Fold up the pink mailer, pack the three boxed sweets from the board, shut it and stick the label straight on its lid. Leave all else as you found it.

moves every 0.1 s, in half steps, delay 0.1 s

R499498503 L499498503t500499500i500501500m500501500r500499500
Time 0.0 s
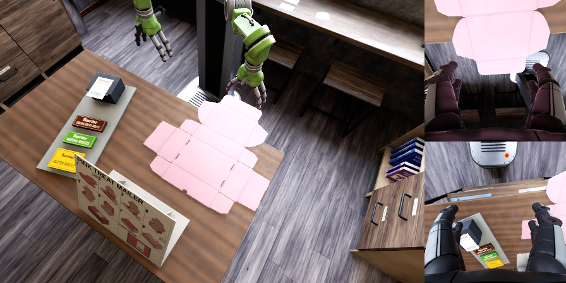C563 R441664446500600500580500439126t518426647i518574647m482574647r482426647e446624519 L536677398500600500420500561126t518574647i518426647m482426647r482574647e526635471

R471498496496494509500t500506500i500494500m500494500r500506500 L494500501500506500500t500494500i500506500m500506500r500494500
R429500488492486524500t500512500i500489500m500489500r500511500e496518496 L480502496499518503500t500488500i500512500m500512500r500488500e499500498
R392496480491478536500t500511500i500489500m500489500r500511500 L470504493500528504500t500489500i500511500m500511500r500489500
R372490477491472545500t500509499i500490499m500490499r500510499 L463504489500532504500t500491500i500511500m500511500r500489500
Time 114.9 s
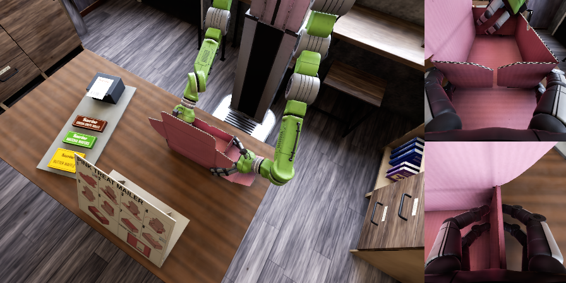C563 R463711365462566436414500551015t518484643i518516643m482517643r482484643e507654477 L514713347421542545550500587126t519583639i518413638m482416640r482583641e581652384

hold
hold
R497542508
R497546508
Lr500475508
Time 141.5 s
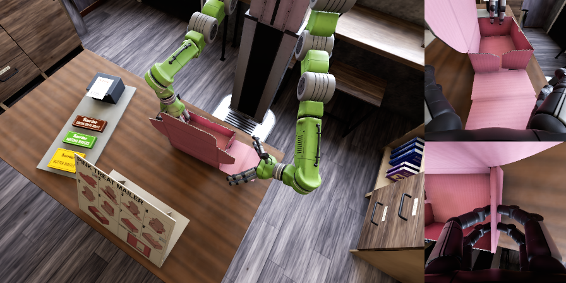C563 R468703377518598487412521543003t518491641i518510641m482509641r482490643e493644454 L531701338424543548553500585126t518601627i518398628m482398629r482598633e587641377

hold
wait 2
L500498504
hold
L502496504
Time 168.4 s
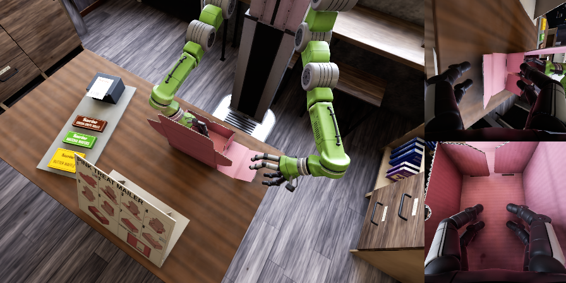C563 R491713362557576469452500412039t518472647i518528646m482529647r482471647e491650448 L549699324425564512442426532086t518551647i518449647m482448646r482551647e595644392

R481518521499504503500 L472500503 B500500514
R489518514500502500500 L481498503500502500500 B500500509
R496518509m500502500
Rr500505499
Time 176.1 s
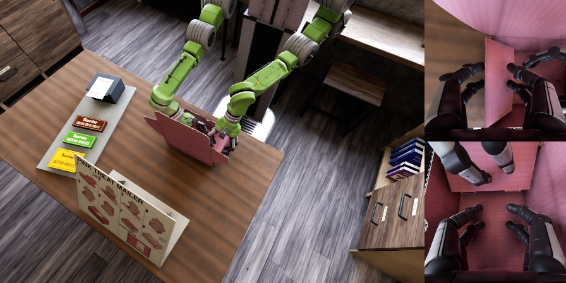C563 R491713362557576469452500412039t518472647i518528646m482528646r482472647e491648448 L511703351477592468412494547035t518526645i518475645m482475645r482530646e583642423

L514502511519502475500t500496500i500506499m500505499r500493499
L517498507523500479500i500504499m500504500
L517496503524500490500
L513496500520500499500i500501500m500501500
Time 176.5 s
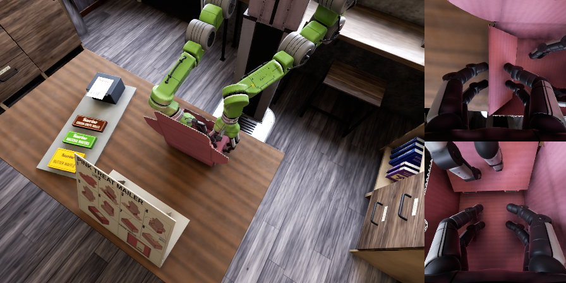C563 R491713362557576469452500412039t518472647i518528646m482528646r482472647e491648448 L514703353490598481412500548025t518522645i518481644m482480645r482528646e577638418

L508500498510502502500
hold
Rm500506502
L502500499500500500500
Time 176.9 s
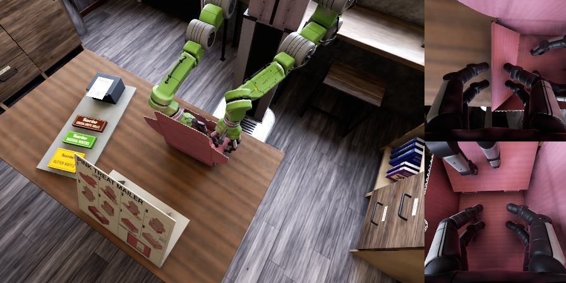C563 R491713362557576469452500412039t518472647i518528646m482528646r482472647e491648448 L515702353489599488412496548024t518521645i518481644m482481644r482528646e576637415

Rr500501500
Rr500501500
hold
Rm500507502
Rr500501500
hold
Rm500507501
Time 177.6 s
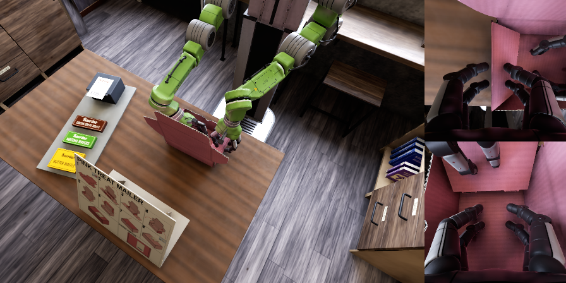C563 R491713362557576469452500412039t518472647i518528646m482528646r482472646e491649448 L515702353489599488412496548024t518521645i518481644m482481644r482528646e576637415

hold
Rm500508501
hold
L504502498
L504504498
Re500502500 L502506499e500512500
Rm500508502 L502506499e500516500
R510508502496500493500e500504500 L502506499e500514500
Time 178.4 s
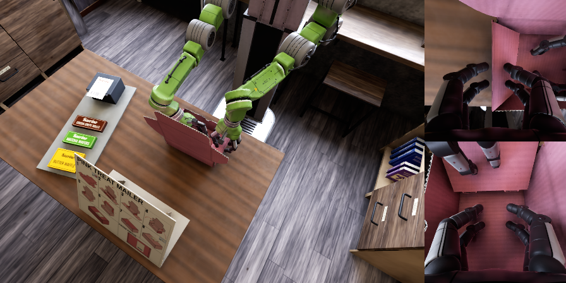C563 R491713362557576469452500412039t518472647i518528646m482528646r482472646e491648448 L515703353489599488412496548024t518522645i518481644m482481644r482527646e576638415

R523498502490498480500r500501501e497510508 Le501504502
R534492496485498474500e499510507
R537494488487500479500m500503501e500510500 Le501496502
R535496485493500486500m500497500r500499500
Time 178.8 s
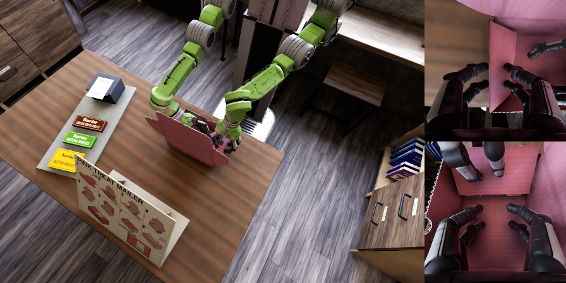C563 R494712362564568465452500412039t518472647i518528646m482535648r482473647e491650449 L515703353489599488412496548024t518521645i518481644m482481644r482524645e576639415

R530498487495500489500m500494499 Lt500497500i500504500m500504500r500494500
Rm500494499
Rm500496499
R500498500 Lt500498500i500504499r500494499
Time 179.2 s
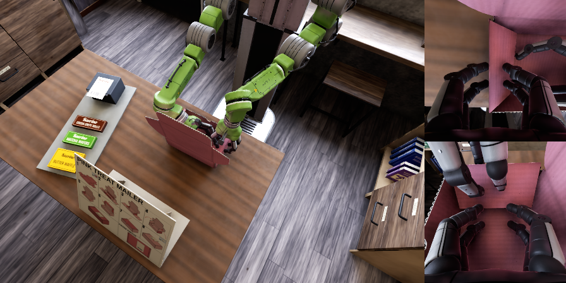C563 R500712359569562463452501412039t518472647i518528646m482531648r482472647e491651448 L515703353489599488412496548022t518520645i518482645m482482645r482524645e576638415

Lt500498499i500505498m500504498r500493498
L501498502t500497499i500506498m500506498r500492498
Lt500494498i500510497m500510497r500488497
Lt500493498i500510497m500510497r500488496
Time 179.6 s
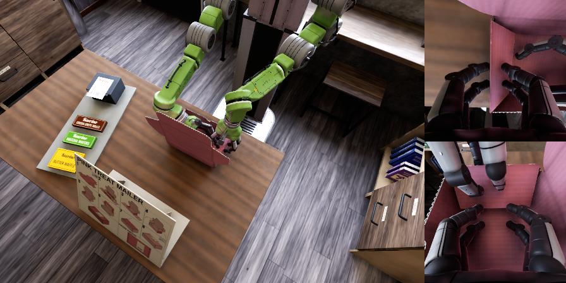C563 R500712359570561462452500412039t518472647i518528646m482529647r482472647e491651448 L515703353489599488412496548017t518517645i518484645m482483644r482521645e576638415

Lt500493498i500511497m500511497r500488496
Re498490496 Lt500493498i500510496m500510496r500489496
R506498499499500498500 L503500501t500493498i500511496m500511496r500488496
R512498496496500497500 Lt500492497i500512495m500512495r500487495
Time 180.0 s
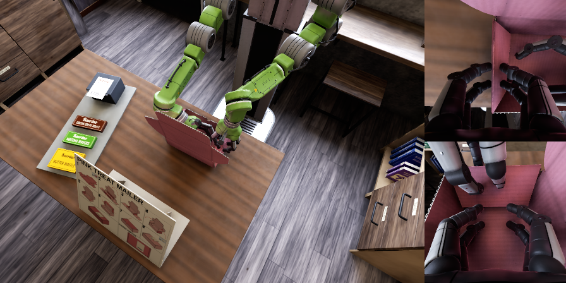C563 R500712359570561462452500412039t518472647i518528646m482529647r482472647e491650448 L515703353489599488412496548010t518514644i518488644m482487644r482517644e577638416

R522502491496500496500 Lt500491497i500513495m500513495r500486495
R529500486496500491500 Lt500490496i500515494m500514494r500485494
R530502485496500491500 Lt500489495i500516493m500516493r500483493
R525504487 Li500517492m500517493r500482493
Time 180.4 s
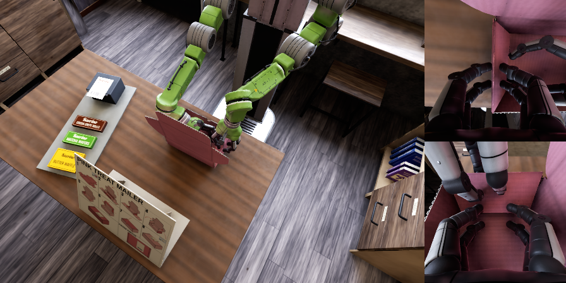C563 R504712357572558461452500412039t518472647i518528646m482529647r482472647e492650447 L515703353489599488412496548009t518513645i518488644m482488644r482516644e577638416

R521506492 Lt500489495i500518491m500518492
R515510495 Lt500489495i500521490m500520490r500483493
R513512496i500501501 Li500523488m500523488
L494498505501500502500t500490495i500524487m500524487r500484492
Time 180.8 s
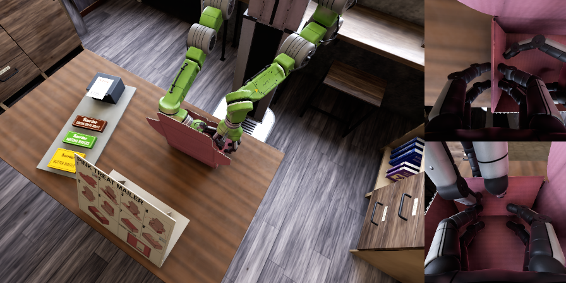C563 R507712355573555460452500412039t518472647i518527646m482528647r482471647e492651445 L516703353490599488412497548007t518510643i518487644m482487644r482512644e577638416

Rr500501500 Lt500489495i500525487m500525487r500483492
Ri500502501 Lt500488494i500526486m500526486r500482491
R511510499r500502500 Li500527485m500527485r500481490
Rt501501500i500503502 Lt500487493i500529484m500528484r500480489
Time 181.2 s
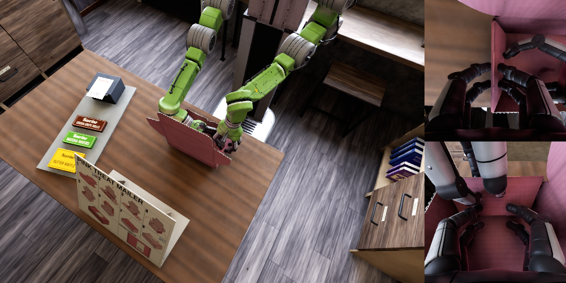C563 R507712355573555460453500412039t518471647i518527646m482528647r482471647e492651445 L516704353490599488412497548006t518510643i518487644m482487644r482512644e577638415

Lt500486493i500530483m500529483r500479489
R511508499 Lt500485492i500530482m500530482r500478488
R511504499i500504502r500503500 Li500531481m500531482r500477488
R513504498502500504500 Lt500484491i500532480m500532481r500476487
R514502497504500507500 Lt500483491i500533479m500533480r500475486
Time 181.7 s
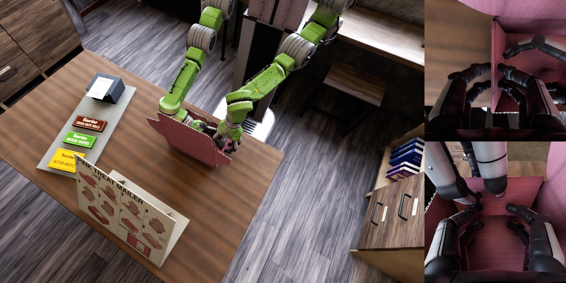C563 R507712355573555460452500412039t519472647i518527646m482528647r482471647e492651445 L516704353490599488412497548006t518510643i518488644m482487644r482512644e577638415

R515502495504500507500t500501500i500504501 Lt500483490i500534478m500534478r500474485
R517504494504500507500i500505501m500499500
R517504494504500509500 Lt500482490i500536477m500535477r500472484
R517504494504500509500 Lt500481489i500537476m500536476r500472483
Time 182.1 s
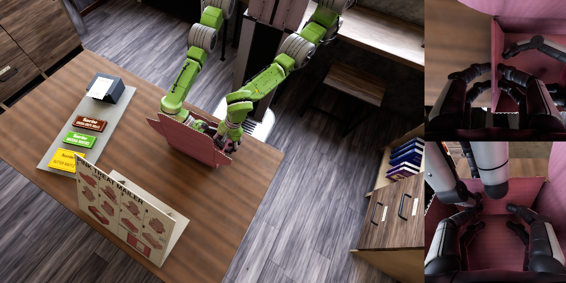C563 R507712355571559461452500412039t518472646i518527646m482528647r482473646e493651446 L517704352490599488412497548005t518509643i518488644m482488644r482511643e577638415

R517504494 Li500537474m500537475r500471482
R515504495502500504500i500505502 Lt500479487i500536476m500536476r500468478
R513504496r500499500 Lt500478486i500537475m500537475r500467477
Li500538474r500467476
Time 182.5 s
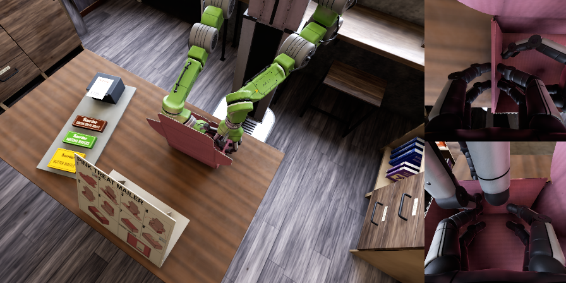C563 R508712354569562463453500412039t518472646i518527646m482528647r482473646e494650446 L517704352490599488412498548004t518509643i518488643m482488643r482510643e577638415

Rt500500501 Lm500538474r500467476
Ri500506502
Rr500499500
R515504495503500505500 L490496507
R517504494505502511500 L490500507
R519504493505502511500 L488504508
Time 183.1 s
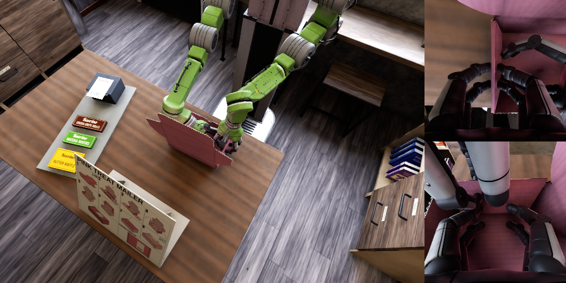C563 R508712354568563463453500412039t518472646i518527646m482528647r482472646e494650445 L517704352491599487412498548004t518508643i518488643m482488643r482510643e577638415

R519506493 L488506508
R518506491501500502500i500506502 L488506508
R518506491
R518506491
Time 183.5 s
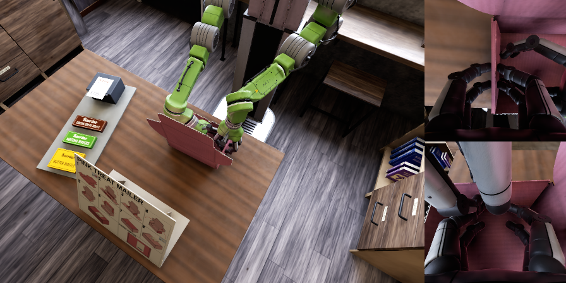C563 R509712354566566464452500412039t518473646i518528646m482528647r482472646e495649445 L517704352490599487412498548004t518508643i518488643m482489643r482509643e577638415

R521506492t501499502
hold
hold
R520506490t501498501i500506502
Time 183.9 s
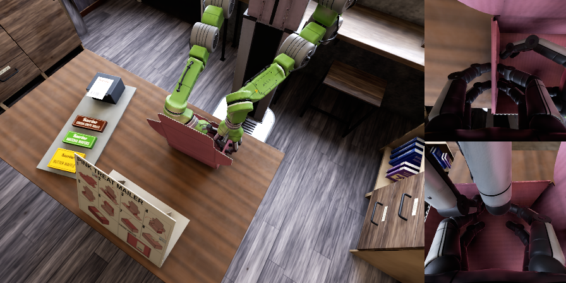C563 R509712354566566465452500412039t518473647i518528647m482528647r482472646e495649445 L517704352491599487412498548003t518508643i518489643m482489642r482509643e577638415

Rt501497501
hold
Rm500501500 Li500537476m500537476r500468477
hold
